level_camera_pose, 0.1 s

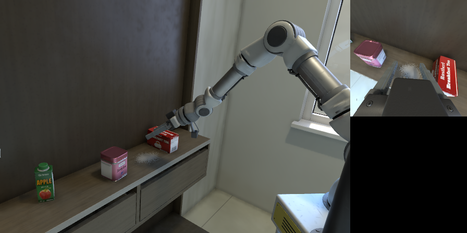R -58 414 959, -74 61 28, 35 -1 94, 62. Camera 543, 2 33 94, 100 -7 0
R485603490426561528535499594062

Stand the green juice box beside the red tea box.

R475603478421560516520500598062
